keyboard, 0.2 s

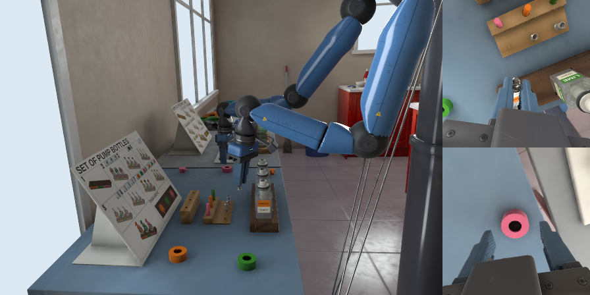R 4 440 1453, 0 100 0, 36 0 93, 66. L 40 357 955, -14 98 11, 63 0 78, 13. Base. Camera 499, -1 26 97, 100 5 0

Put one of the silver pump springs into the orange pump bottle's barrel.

L> d31 r33 s8 q8 j1 x13
